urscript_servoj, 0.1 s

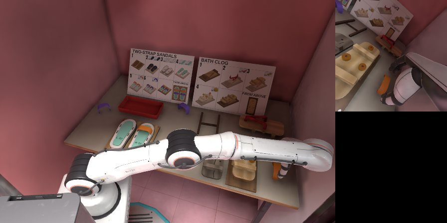R joints 92 62 39 14 82 -105, 169 -770 74, 0 0 -100, 93 -36 0, 89, tips 21 11 177, 34 122 178, 9 122 178, -14 57 94, -30 55 84. Torso joints 460. Base. Camera -343 -293 902, 73 0 -68, -3 -100 -4
servoj([1.6032, 1.0901, 0.6868, 0.2495, 1.4257, -1.8343])
rq_move(88)
set_thumb([0.021, 0.011, 0.177])
set_index([0.034, 0.122, 0.178])
set_middle([0.009, 0.122, 0.178])
set_ring([-0.014, 0.057, 0.094])
set_little([-0.030, 0.055, 0.084])
set_torso([0.460])
set_base([0.000, 0.000, 0.0000])

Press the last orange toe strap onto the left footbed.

servoj([1.6022, 1.0840, 0.6984, 0.2545, 1.4159, -1.8334])
set_thumb([0.021, 0.010, 0.177])
set_base([0.000, 0.000, -0.0002])
